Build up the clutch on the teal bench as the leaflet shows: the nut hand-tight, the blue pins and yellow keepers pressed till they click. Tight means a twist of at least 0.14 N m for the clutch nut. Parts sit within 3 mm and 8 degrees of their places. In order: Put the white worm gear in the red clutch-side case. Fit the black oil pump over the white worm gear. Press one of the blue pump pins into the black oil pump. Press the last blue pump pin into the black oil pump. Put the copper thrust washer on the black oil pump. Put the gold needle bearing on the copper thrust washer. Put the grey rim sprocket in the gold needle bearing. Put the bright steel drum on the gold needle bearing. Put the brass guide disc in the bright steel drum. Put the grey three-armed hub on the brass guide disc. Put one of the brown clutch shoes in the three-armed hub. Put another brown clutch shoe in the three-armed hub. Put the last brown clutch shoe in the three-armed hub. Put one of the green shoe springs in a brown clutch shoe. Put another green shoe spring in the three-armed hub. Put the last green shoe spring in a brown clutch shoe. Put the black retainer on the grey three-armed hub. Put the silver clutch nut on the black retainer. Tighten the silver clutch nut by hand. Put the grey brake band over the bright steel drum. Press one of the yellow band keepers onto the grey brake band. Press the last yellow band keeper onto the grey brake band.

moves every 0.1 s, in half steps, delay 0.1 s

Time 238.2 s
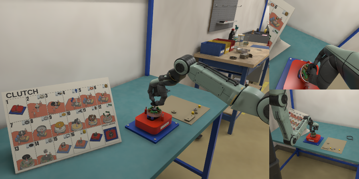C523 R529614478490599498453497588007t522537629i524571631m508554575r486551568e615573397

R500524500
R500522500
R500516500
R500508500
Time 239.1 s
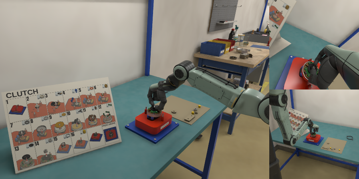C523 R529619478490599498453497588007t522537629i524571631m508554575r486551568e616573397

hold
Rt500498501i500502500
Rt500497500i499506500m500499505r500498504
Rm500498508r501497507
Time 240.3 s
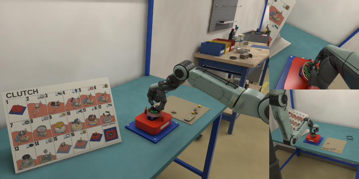C523 R529617478490599498453497588011t522534629i523578631m508552589r487548579e616573397

R532470522502488499500
R555494537500480497500
R574518550500472497500
R582530556500468497500
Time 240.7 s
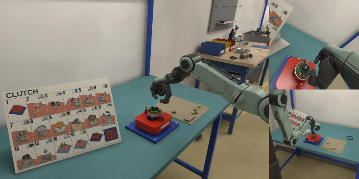C523 R538613484491600497443497582014t522534629i523580631m508553590r487548580e619574398

R582532556502468496500
R582534556502470496500
R581534554502470496500
R581532554503468495500
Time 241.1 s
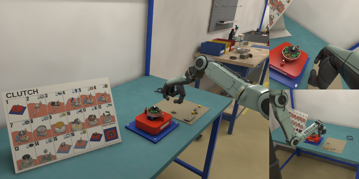C523 R557621497494600496424498566014t522534629i523580631m508553590r487548580e621573405

R582532556505468496500
R582534556503470497500
R584534555502470496500
R584532555503468495500
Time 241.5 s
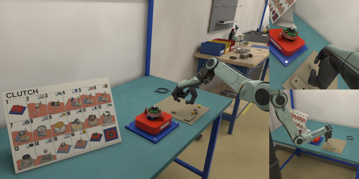C523 R573627508497600498412498548014t522534629i523580631m508553590r487548580e622570415

R580534553505470496500
R565540545503476497500
R549544532503482497500
R528536518502488499500
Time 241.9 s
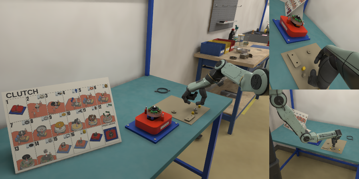C523 R591637520499600499403499525014t522534629i523580631m508553590r487548580e627562435

R511524506
R503512500
hold
hold
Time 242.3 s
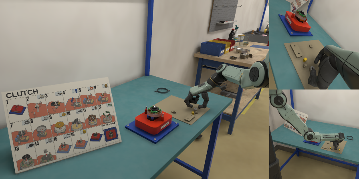C523 R594642522499600499402499522014t522534629i523580631m508553590r487548580e627560438

R498500501502500499500
hold
hold
hold
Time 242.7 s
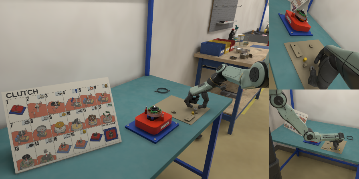C523 R594642522500600500402500522014t522534629i523580631m508553590r487548580e627560438

R500508500
R501518502
R501520502
R501516502
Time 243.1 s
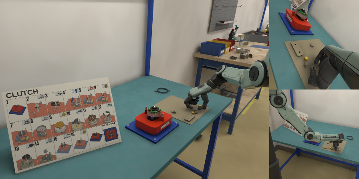C523 R594645522500600500402500522014t522534629i523580631m508553590r487548580e627559439

hold
hold
R500500500t500502500i500498500
Rt500505500i500494500
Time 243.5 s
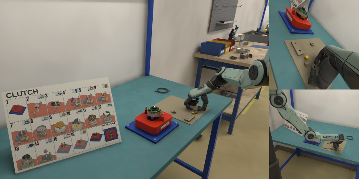C523 R594646522500600500402500522014t522534629i523580631m508553590r487548580e627559440

hold
Ri501494500
Ri501494500
Rt500497500i500499499
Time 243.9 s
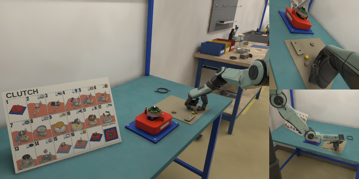C523 R594646522500600500402500522006t522538629i524573632m508553590r487548580e627559440

Rt500500498i500497497m500500499r500500499
Rt501506497i501494496m500500496r500500496
Rt501509496i501491496
Ri501493497m500500496r500500496
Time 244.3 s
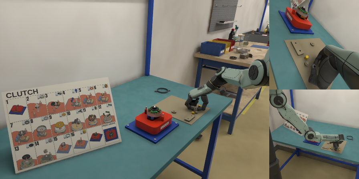C523 R594646522500600500402500522005t522538628i524571630m508553586r487548577e627559440

Rt501509497i501491497m500500496r500500497
Rr500500497
Rt501510496i502490496m500500496r500501497
R500498500m500500496r500501497
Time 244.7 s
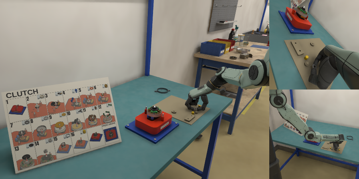C523 R594646522500600500402500522005t522538628i524571631m508553582r487549573e627559440

R500484500
R497468497499498498500m500500497r500501497
R481452487499492498500m501500497r500501497
R462442474500484500500
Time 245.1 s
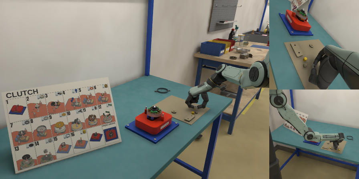C523 R592639521500600500402500519005t522538628i525571631m508553578r487550569e627561437

R441446461498474501500m500501498r500502498
R423454450498466501500
R416458445500464500500
R415460444497464500500
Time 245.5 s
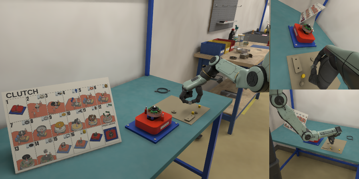C523 R577628511500600501400500496005t522538628i525571631m508554576r487552567e621563432

R415460444497462500500
R415458444498462501500
R415458444498462501500
R415460444498462501500
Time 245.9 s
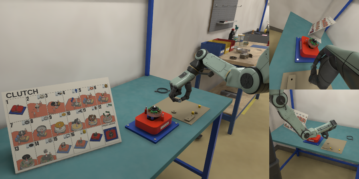C523 R559619498501600501405501468005t522538628i525571631m508554576r487552567e613563431

R413460445498462501500
R415460444498462501500
R415462444497464500500
R418470447497464500500
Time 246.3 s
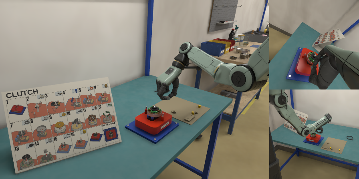C523 R543611487500600501416501445005t522538628i525571631m508554576r487552567e606561431

R430492455498470501500
R445516463498476501500
R468526478498486501500
R489524491
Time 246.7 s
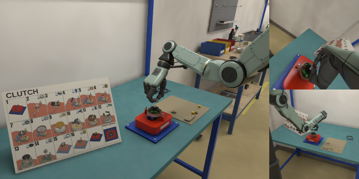C523 R528612477501600500430501429005t522538628i525571631m508554576r487552567e595557432

R499514498
hold
Rt502510496
hold
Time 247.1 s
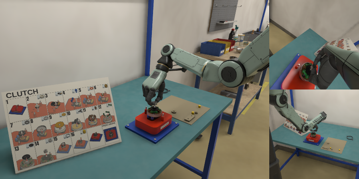C523 R528614477500600500430500429005t522538628i525571631m508554576r487552567e595557432

hold
hold
R501500502500498500500
hold
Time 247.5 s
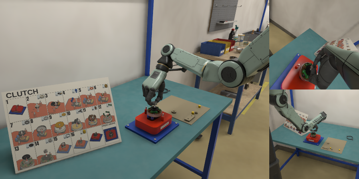C523 R528614477500600500430500429005t522538628i525571631m508554576r487552567e595557432

hold
hold
R500504500
R498510501
R498514501
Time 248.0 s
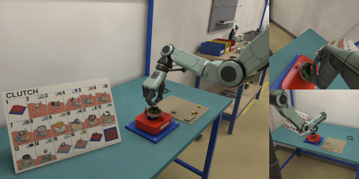C523 R528615477500600500431500428005t522538628i525571631m508554576r487552567e595556433

R500512500
hold
R502502499
hold
hold
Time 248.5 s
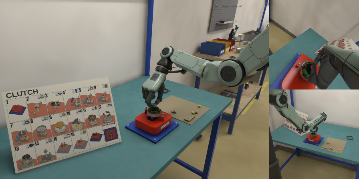C523 R528616477500600500431500428005t523538628i525571631m508554576r487552567e595556433

R502502499500508500500
R502502499500520500500t502509496
R501502502500546500500
R503502500502574499500
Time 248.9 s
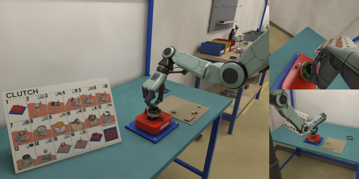C523 R528617478500600500418500442005t524538628i525571630m508554576r487552567e598560429

R503502500502582499500
R503502500500580500500
R504502499501576502500
R503502497503572500500
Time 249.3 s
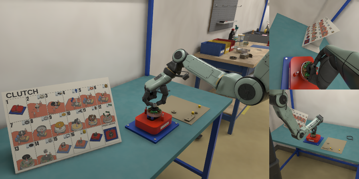C523 R528617478500600499400500492005t524538628i525571631m508554576r487552567e606567418

R503502497502568499500
R502502499500566500500
R502502499501562502500
R500500497503560500500
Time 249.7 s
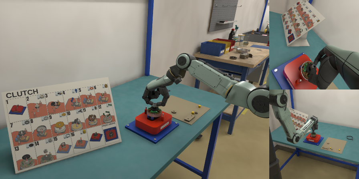C523 R529617478500600499412500548005t524538628i525571631m508554576r487552567e613572403

R500500497502560499500
R500502497500558500500
R500502497500558500500
R500500497502558499500
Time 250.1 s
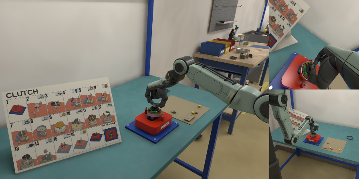C523 R530617478499600500442500582005t523538628i525571631m508554576r487552567e614573399

R499500496502560499500
R499500496499562498500
R497500497499562498500
R497502497500566497500
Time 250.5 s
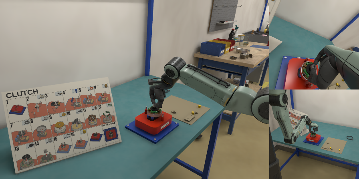C523 R530617477499600500485500599006t523538628i525571631m508554576r487552567e609572399

R497500497502572499500
R497500497500576500500
R497500497499580498500
R496500498499582498500
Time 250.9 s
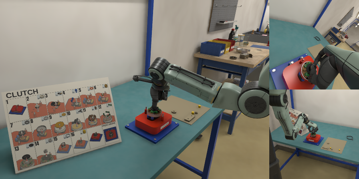C523 R530617477499600501542500591005t523538628i525571631m508554576r487552567e596568404

R496500498499582498500
R496500498497582500500
R496500498497566500500
R496500501499534498500
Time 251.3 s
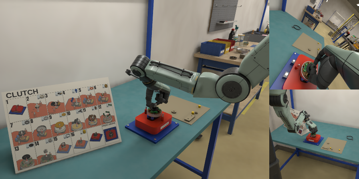C523 R530617476499600501585500553006t523538628i525571631m508554576r487552567e581559412

hold
hold
R497498503498494501500t501508497i501493497
R497498503498486501500t500503499i500497499
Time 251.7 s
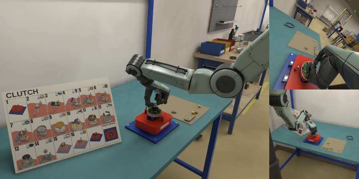C523 R530617476500600500587500550005t523538628i524571631m508554576r487552567e579558413

R498500504500460500500t500499500i500500499
R498500504500430500500i500501500
R501500502500418500500t500499500
R501498502500418500500t500499500i500501500
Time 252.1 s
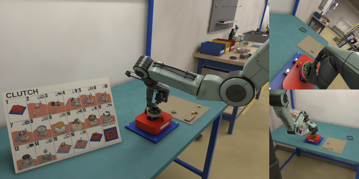C523 R530617477500600500555500583008t523536629i524573631m508554576r487552567e591565406

R500500503501420502500t500497500i500502500
R500500503501422502500t500495501i500506499m500499503r500499503
R501500502501426502500t499495500i499506499m500498508r500498506
R500500503500430503500t499498500i499503500m500498509r500499506
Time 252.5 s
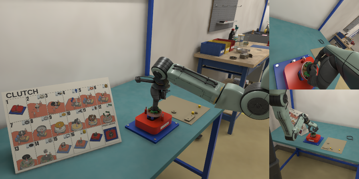C523 R530616477501600500506500600014t523532629i524577631m508553577r487551569e602570401

R500500503500434503500t499502499m500499508r500499507
R498500501501436502500t500503500m500501506r500499506
R498500501501440502500m500501504r500498505
R498500501500442503500r500499503
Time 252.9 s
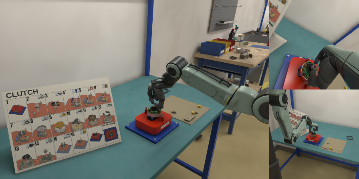C523 R529616478501600500452500587013t522533629i523579631m508552588r487549578e613573399

R498500501498442501500t500501500m500500501
R498500501498442501500
R497500503498442501500
R497500503498442501500
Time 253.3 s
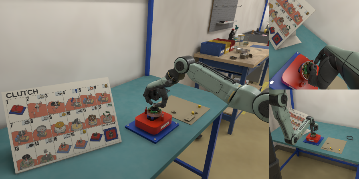C523 R529617478501600500418500557012t522534629i523579631m508552589r487549579e613572402

R497500500498440501500
R497498500498438501500
R497500500498436501500
R497500500498432501500
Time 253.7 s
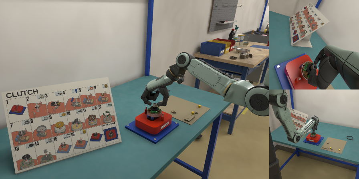C523 R528617478500600501401500513012t522534629i523579631m508552589r487549579e610570410

R497498500497426500500
R497498500499422498500
R499500498499420498500
R497500497497416500500
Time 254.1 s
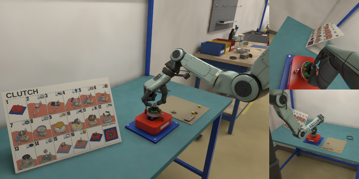C523 R528617478500600501407501463012t522534629i523579631m508552589r487549579e604565421

R497498497497414500500
R497498497499414498500i500499500
R499498496499416498500t500503500i501496500
R500496494499418498500t500504500i501494500
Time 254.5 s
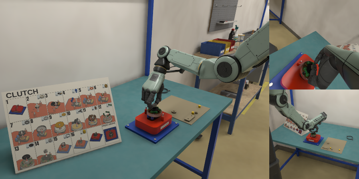C523 R527617477499600501449500414012t522534629i523578631m508552589r487549579e592553436

R502496496499426498500t500504500i501494500
R500496497500446497500t500498500i501494500
R500498497500468497500t500501499i500497498
R502498499500492497500t501505497i501495496m500500497r500500497
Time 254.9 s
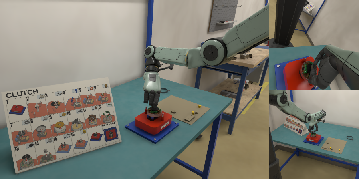C523 R528617476499600500497500400008t522535629i524572632m508552589r487549579e578539444

R501498502500518497500t501508496i501493495m500500496r500500496
R500498503499548498500t501505498i501496498
R500498503500572500500t500506498i501493498m500500496r500500497
R503498503501582502500t500507498i501492497m500500496r500500497
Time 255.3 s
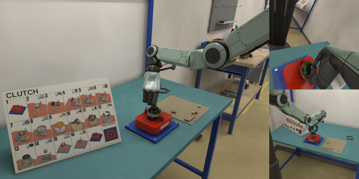C523 R527617477501600500465500406006t523538628i524572630m508552585r487549575e585547440

R503500503501584502500t500508497m500500496r500500497
R503500503498586501500i502491496m500500496r500501497
R501500502498586501500t501509496i502490495m500500496r500501497
R501500502500584500500r500501497
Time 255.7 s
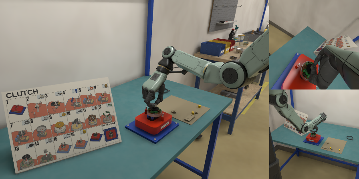C523 R528616478501600500416500446005t522538628i524572631m508552579r487550571e599561428

R503500500501580502500m500501497r500501497
R503500500501578502500
R503500500501576502500
R502500499501572502500m500501499r500501499
